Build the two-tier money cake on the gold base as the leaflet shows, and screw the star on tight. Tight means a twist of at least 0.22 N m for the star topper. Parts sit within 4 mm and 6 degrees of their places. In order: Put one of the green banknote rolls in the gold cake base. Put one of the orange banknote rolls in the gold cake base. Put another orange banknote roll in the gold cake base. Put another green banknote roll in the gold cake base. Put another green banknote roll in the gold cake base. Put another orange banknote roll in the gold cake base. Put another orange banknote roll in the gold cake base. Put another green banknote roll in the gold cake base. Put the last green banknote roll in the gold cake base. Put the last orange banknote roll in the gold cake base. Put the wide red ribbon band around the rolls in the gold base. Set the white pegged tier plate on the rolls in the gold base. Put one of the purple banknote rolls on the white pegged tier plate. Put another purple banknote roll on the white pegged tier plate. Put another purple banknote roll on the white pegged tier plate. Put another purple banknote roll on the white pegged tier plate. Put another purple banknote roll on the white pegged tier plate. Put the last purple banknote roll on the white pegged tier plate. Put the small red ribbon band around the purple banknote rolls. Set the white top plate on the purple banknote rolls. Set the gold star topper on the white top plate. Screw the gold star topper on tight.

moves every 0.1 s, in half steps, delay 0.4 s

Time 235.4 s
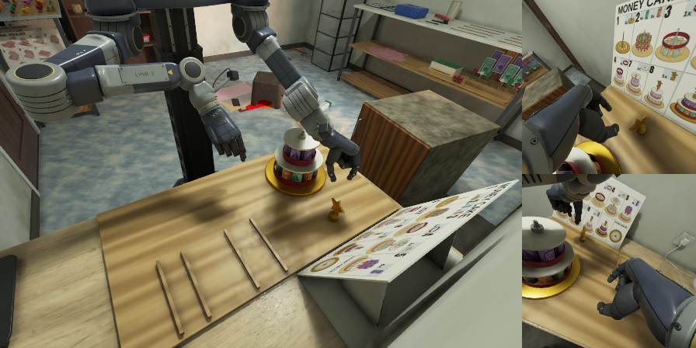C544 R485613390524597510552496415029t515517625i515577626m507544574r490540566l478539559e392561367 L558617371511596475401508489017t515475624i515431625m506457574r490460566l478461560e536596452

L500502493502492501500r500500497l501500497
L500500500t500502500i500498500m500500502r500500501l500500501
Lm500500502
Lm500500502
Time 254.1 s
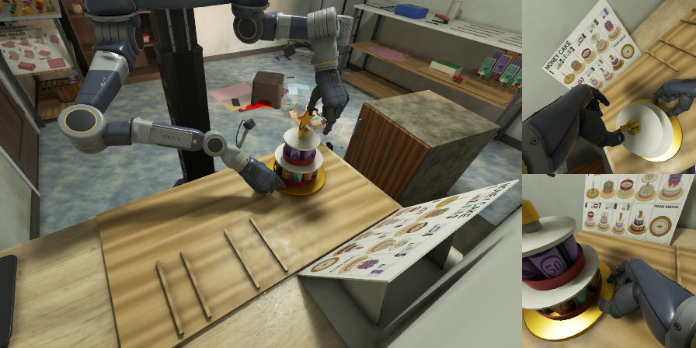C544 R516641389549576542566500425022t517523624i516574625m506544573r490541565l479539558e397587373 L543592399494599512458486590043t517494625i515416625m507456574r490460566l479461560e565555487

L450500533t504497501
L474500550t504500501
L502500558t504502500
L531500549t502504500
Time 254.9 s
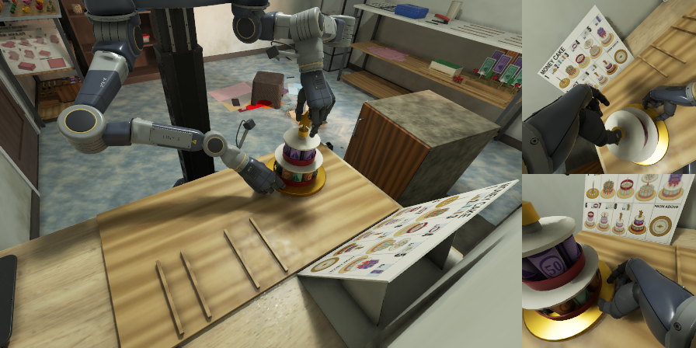C544 R516641389549576542566500425022t517522624i516574625m506544573r490541565l479539558e397587373 L532593398495599512458487590036t516487624i515416625m507456574r490460566l479461560e564554482

L498500442t497497500
L468500457t499495500
L452498475
L463498491t504494500
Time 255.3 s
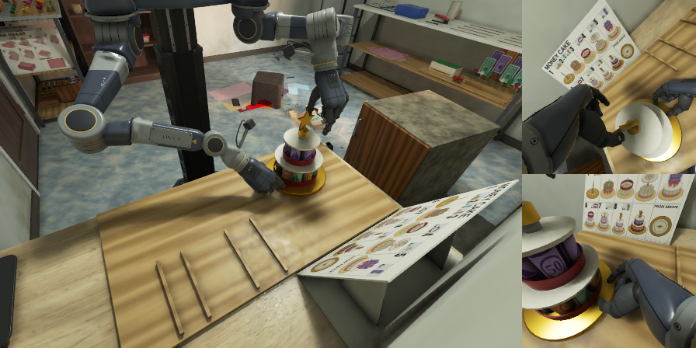C544 R516641389549576542566500425022t517523624i516574625m506544573r490541565l479539558e397587373 L542593399494599512458486590043t518494624i515416625m507456574r490460566l479461560e565555487

L482498498t505496500
Lt505498500
Lt505500501
L496496502t502496501i500504500
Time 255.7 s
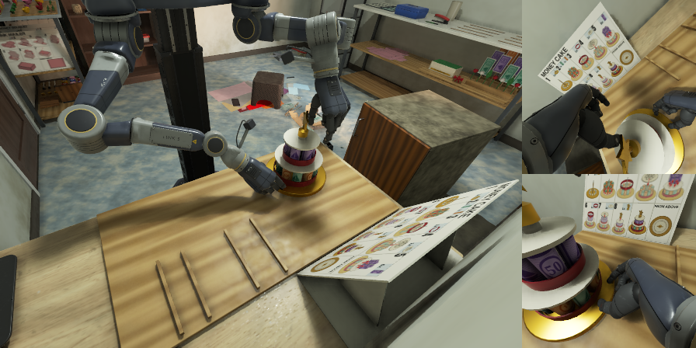C544 R516641389549576542566500425022t517522624i516574625m506544573r490541565l479539558e397587373 L539593390494599512458486590041t511492624i515416625m507456574r490460566l479461560e563554477

L497480501i500505500e500484500
L498460503t499494500i500509500
L496446514498498499500t499490500i500512500
L492444528495498497500t500497499i501504500
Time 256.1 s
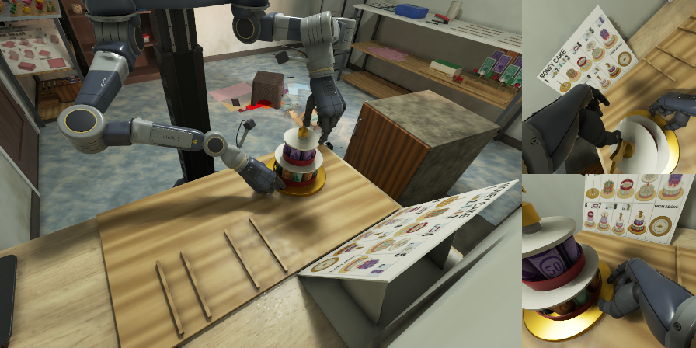C544 R516641389549576542566500425022t517522624i516574625m506544573r490541565l479539558e397587373 L537593389494599512458487590036t515487624i515416625m507456574r490460566l479461560e563554476

L488462554487496494500t501487498i502512498m500500497r500500498l500499498
L486488573484494492500t500497500i500504500m499500500r500501500l500499500e512500568
L489518564485496493500t500492498i500510498m500500499r500500499l500500499e510514565
L493538538491498495500t499502501i499499501m500500502r500500501l501500501e506522541
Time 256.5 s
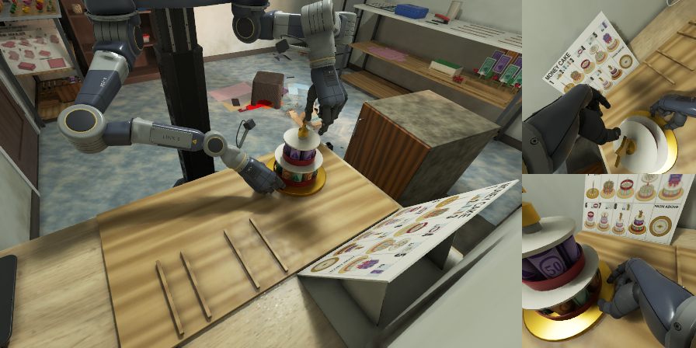C544 R516641389549576542566500425022t517522624i516574625m506544573r490541565l479539558e397587373 L536585390494599512458487590025t515481625i515425625m507456574r490460566l479461560e563550477

L495544516t500494499i500506499m500501500r500499500l501500500
L497540505t500504501i500497501m500500501r500500501l500500501
L499524502i500497501
Lt500504501
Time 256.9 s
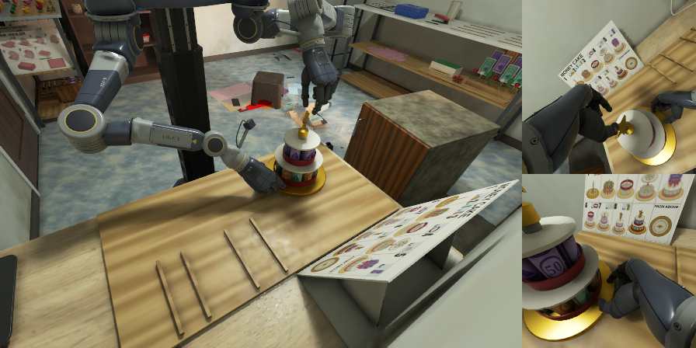C544 R516641389549576542566500425022t517522624i516574625m506544573r490541565l479539558e397587373 L534582402500600501454499589013t515473624i516433625m506456573r490460565l478461559e565550489

hold
hold
hold
L497500501
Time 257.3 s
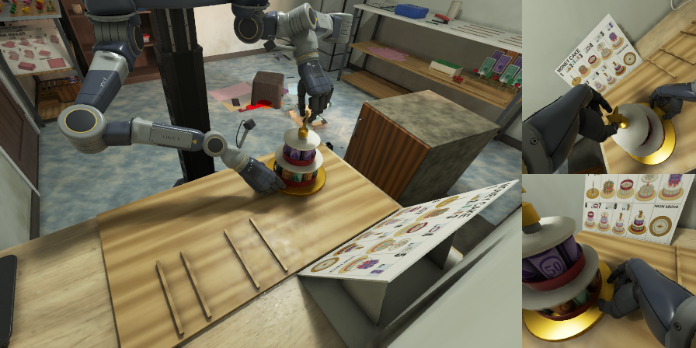C544 R516641389549576542566500425022t517522624i516574625m506544573r490541565l479539558e397587373 L533590404500600500454500589013t515473624i516434625m506457574r490460566l478461560e565554492

L497500501500516500500
L499500502500546500500
L501498503500566500500
L501498503500574500500e498534529
L500500500500574500500
L500500500500574500500
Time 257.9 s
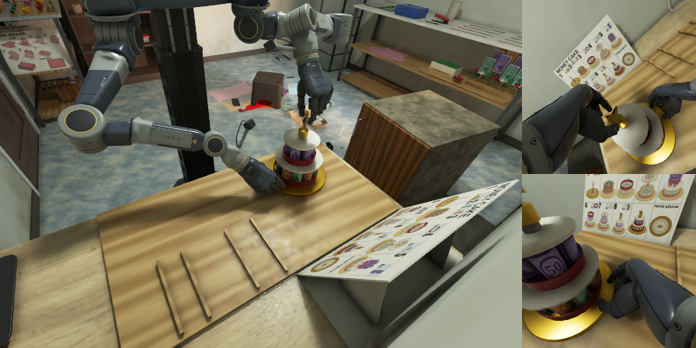C544 R516641389549576542566500425022t517522624i516574625m506544573r490541565l479539558e398587373 L533590404500600500458500591015t515474625i515432626m507456574r490460566l478461560e565555493

L500500500500574500500t497500500e496530484
L500500500500574500500t496500499i500501499
L499500502500570500500t495499499
L499500502500560500500t495499499e498506461
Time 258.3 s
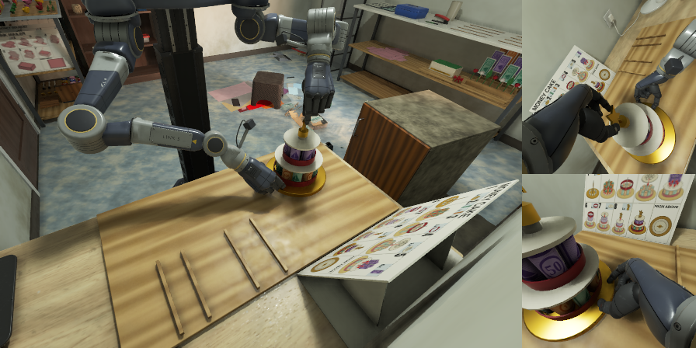C544 R516641389549576542566500425022t517522624i516574625m506544573r490541565l479539558e397588373 L533590405500600500509500600016t518475625i515431626m507456574r490460566l478461560e565563499

L500500500500554500500t495499500
L500498500501552498500t497497500i500502500
L500500500499548497500t499493499i501507499m500500498r500499498l501500498
L500500500499540497500t500488497i502512497m500500497r500500497e496492467
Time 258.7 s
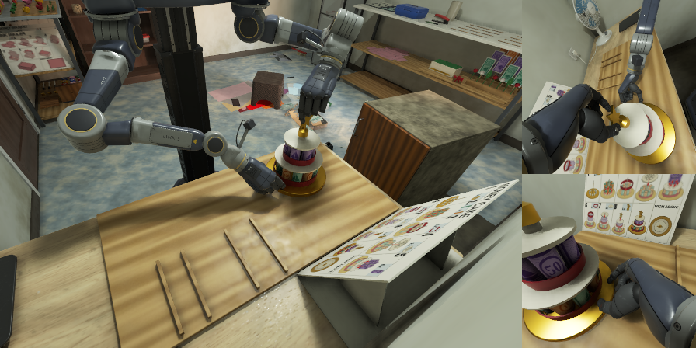C544 R516641389549576542566500425022t517522624i516574625m506544573r490541565l479539558e398587373 L533590404500600500554500584016t518475624i515432625m507456574r490460566l478461560e564568494

L498498499500534500500t499491498i501508498m500500497l501499497
L498498499501532498500t499495499i500503500m500500497r500500497
L497498501501532498500t498499500i499499501m500500497r500500497l500500498
L497498501501532498500t498500500m500500497r500500497l500500498
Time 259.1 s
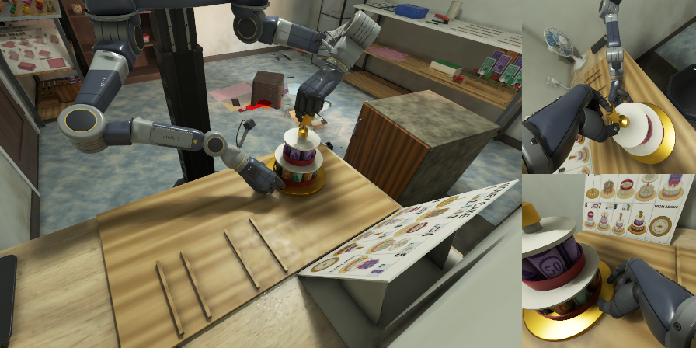C544 R516641389549576542566500425022t517522624i516574625m506544573r490541565l479539558e397587373 L533590405500600499585500552013t517473624i515433625m507456574r490460566l478461559e563568486

L497500501501532498500t498501500i500498500r500499498e494486468
L497500501501534498500t497502500i500497500m499500500r500499500
L499500502501534498500m500500502r500499501l500500501e493484470
L497500501500532500500t497502500i500498500r500500502l500500502e495474474
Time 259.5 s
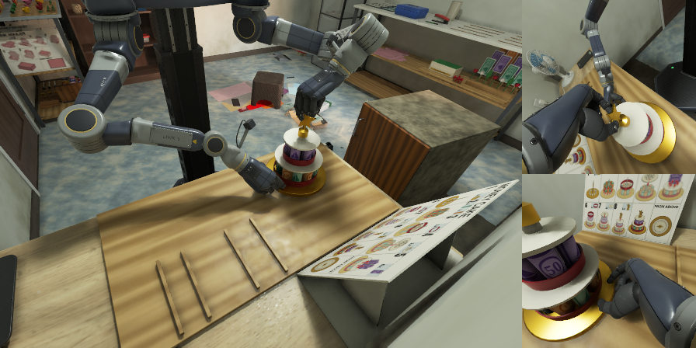C544 R516641389549576542566500425022t517522624i516574625m506544573r490541565l479539558e397587373 L534590404500600499596500529008t518470624i516437625m507456570r490460562l479460556e563567480

L498498499500532500500m500500502r500500502e496462476
L500498500501532498500i500499500m500500502r500500502l500501502e493462473
L500500500501532498500e492462474
L500500500500532500500m500500502r500500502e490464478
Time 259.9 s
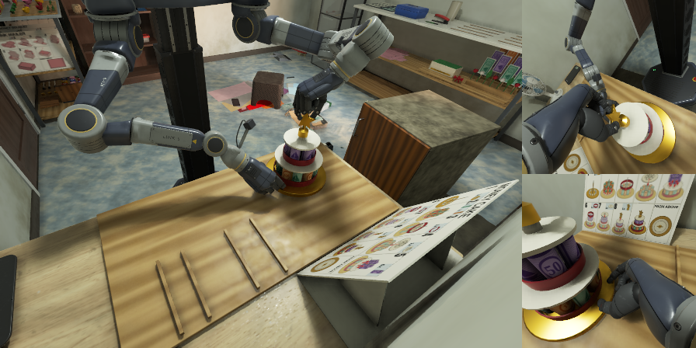C544 R516641389549576542566500425022t517522624i516574625m506544573r490541565l479539558e397587373 L533590404500600499600500505011t518472624i515435625m506456569r490459561l479460555e561564473

L499500502500532500500e489468472
L499498502501534498500t494500500i501502500e486470473
L499500502501530498500t493499500i501504500m500500499r500500499l501499499e486472473
R499500502500500500500 L499500502500492500500m500500498r500500498e501508505
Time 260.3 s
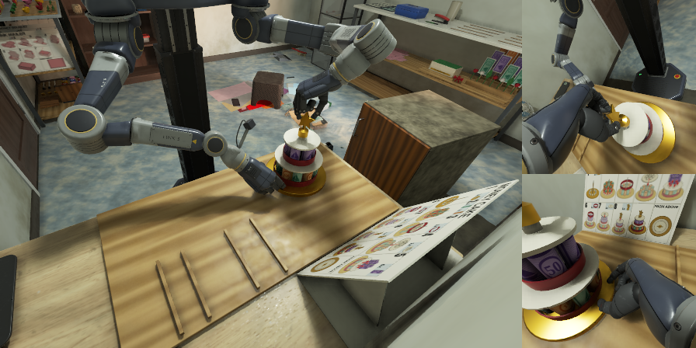C544 R516641389549576542566500425022t517522624i516574625m506544573r490541565l479539558e397587373 L533590404500600500598500481012t520472624i515432625m507456571r490459563l478461558e560557469

Lm500500497r500500497l500499498
hold
R499500502l500500501 L499500502i501504499l500500499
hold
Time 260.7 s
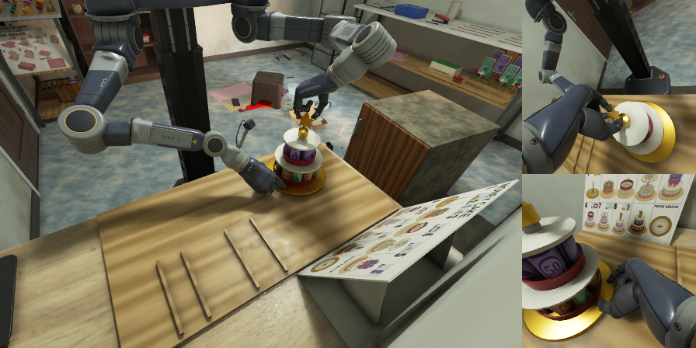C544 R516641389549576542566500425022t517522624i516574625m506544573r490541565l479539558e397588373 L533590404500600500592500460012t527471624i514431625m507457572r490459564l478461558e558550464

L499500502500500500500t493499500
L499500502500486500500t492502500i501501500m500500501r499500501l500500501
L499500502500472500500t492507500i501497500m500500502r500500502l500501502
L499500502500466500500t492509500i500494500r500501503l500501504
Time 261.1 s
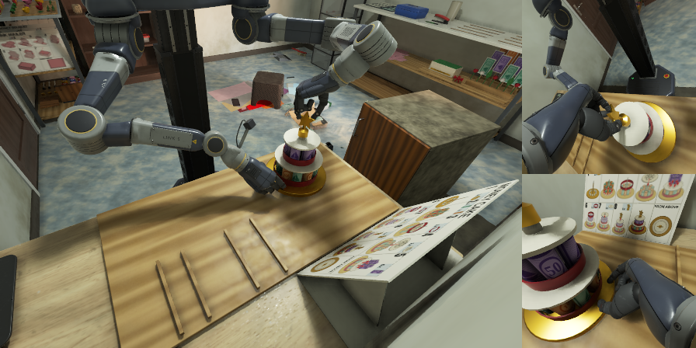C544 R516641389549576542566500425023t516521624i515574625m506544573r490541565l479539558e397588373 L533590404500600500595500468012t524471624i515432625m507456569r491459562l478460556e559552466

Rm500500501 L499496502500468500500t493509500i500493500m499500502r500501503l501501503
R499496502t499497500i500502500r500500501 L497488501497476501500t494507500m499500502r500500502e507492519
R497488501t499495500i500503500m500500501 L497476501497484501500t496505500i500499500m500500503
R493474496t499495500i500503500m500500501 L498458503500484500500
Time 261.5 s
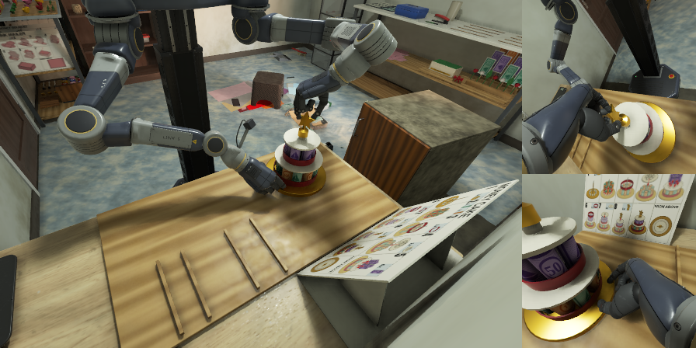C544 R516641389549576542566500425023t516521624i515574625m506544573r490541565l479539559e397588373 L533590404500600500598500479013t521472624i515432625m507457570r490459563l478460556e560553469

R486464492 L503446507503478499500t500499500
R477452484 L520450517504474500500t502498500
R473444479499500502500e479436480 L536460529506470501500e509478538
R474436482494500506500e489420479 L557474544511468502500e509480550
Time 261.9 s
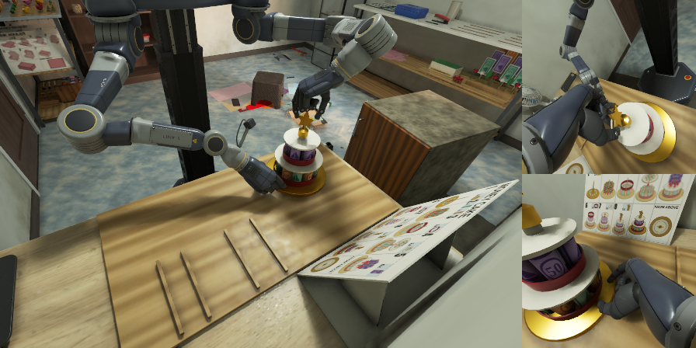C544 R516640389549576542566500425027t516518624i515576625m506543573r490541565l479539559e397587373 L534588404500600499600500498026t514482624i515425625m506457573r490460565l479461559e562552474

R480432487490500513500 L573484554512466503500e508486556
R487426490484500518500 L581490559513464506500e506494555
R493422496481500524500 L580492561513464506500e505496550
R496424500481500524500 L578492560513466506500e502496543
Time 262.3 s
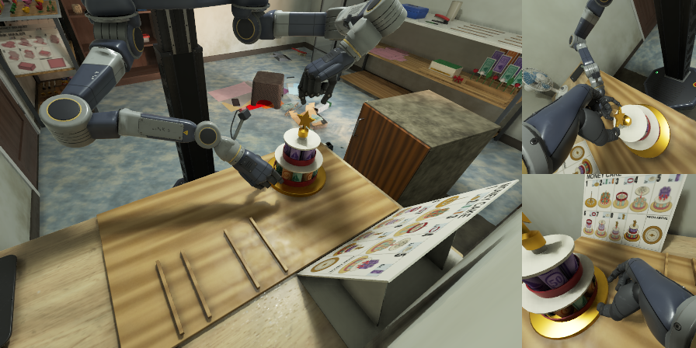C544 R512630385549577542565500424031t515515624i515578625m506543574r490541566l479539559e393578370 L538578407499600502598500518025t515482624i515426625m507457574r490460566l479461559e563547480

R496432500482498522500 L573492554513470506500e499496532
R496450500485498517500 L554492542510476504500e500496519
R496468500491500511500 L533494527506484501500e499498513
R497486501 L513496513e500496500
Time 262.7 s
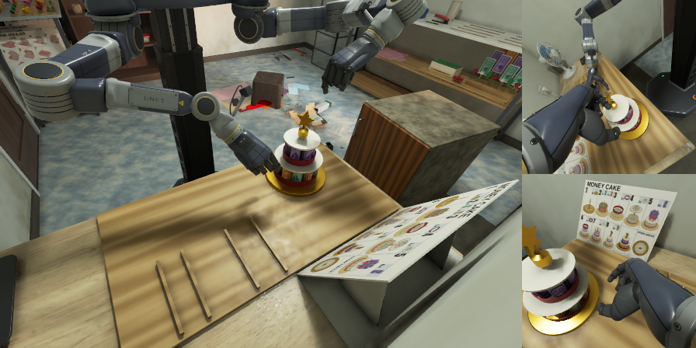C544 R508615383538586533565500424031t515515624i515578625m506543574r490541566l479539559e396557366 L555575420494599511590501543025t515481624i515426625m507457574r490460566l479461559e564545493

L501498503
L497498501500500500500
L497498501
R497498501
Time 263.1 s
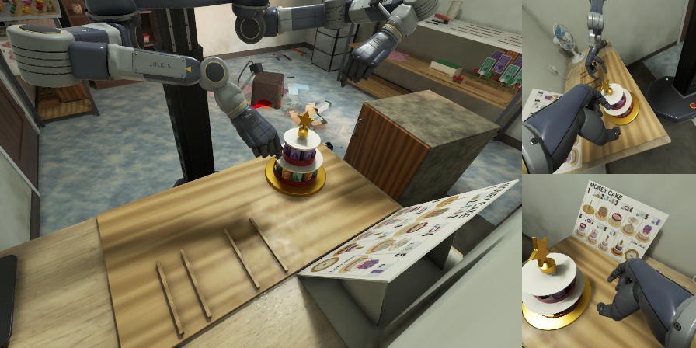C544 R507604382527594523566500425031t515515624i515578625m506543574r490541566l479539559e401543367 L567574430488598516581501559025t515481624i515426625m507457574r490460566l479461559e564544500

hold
hold
hold
hold
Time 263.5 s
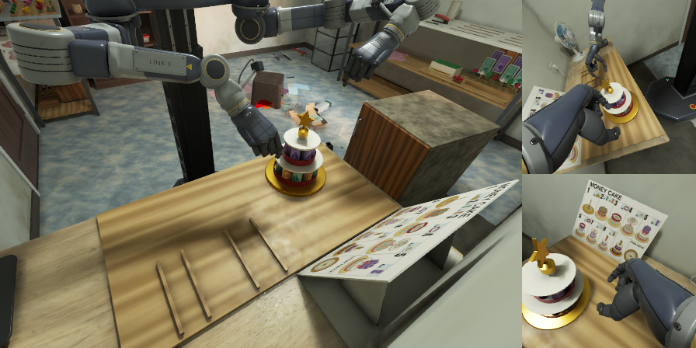C544 R507603382526594523566500425031t515515624i515578625m506543574r490541566l479539559e402543367 L568574430487598516580500560025t515481624i515426625m507457574r490460566l479461559e564544500

R496500500
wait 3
R497498501
hold
hold
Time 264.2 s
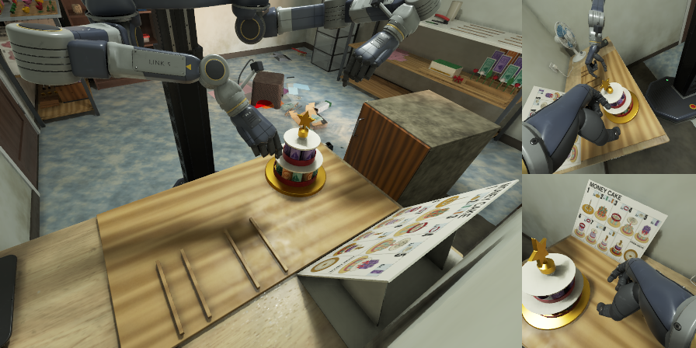C544 R507604382526594523566500425031t515515624i515578625m506543574r490541566l479539559e401543367 L568574430487598516580500560025t515481624i515426625m507457574r490460566l479461559e564544500

hold
hold
hold
hold
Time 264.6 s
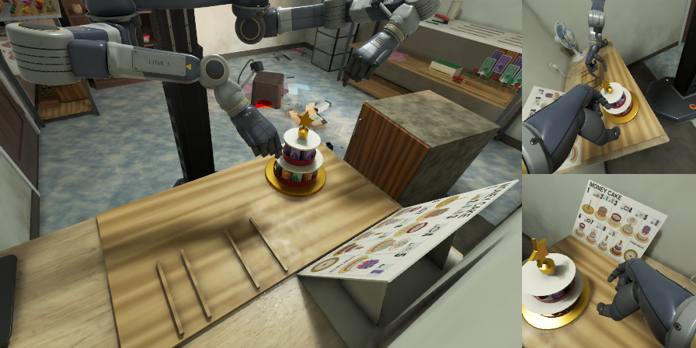C544 R507603382526594523566500425031t515515624i515578625m506543574r490541566l479539559e401543367 L568574430487598516580500560025t515481624i515426625m507457574r490460566l479461559e564544500

hold
hold
hold
hold
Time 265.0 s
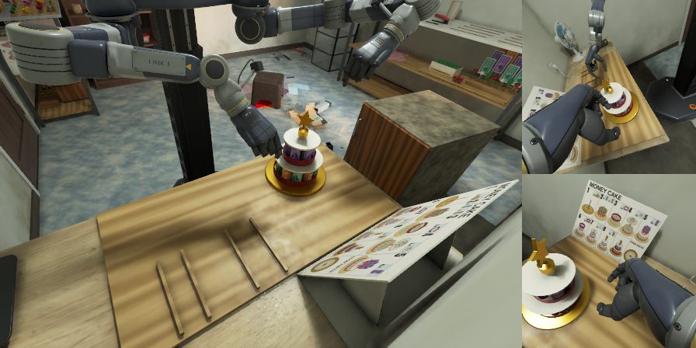C544 R507603382526594523566500425031t515515624i515578625m506543574r490541566l479539559e401543367 L568574430487598516580500560025t515481624i515426625m507457574r490460566l479461559e564544500

done
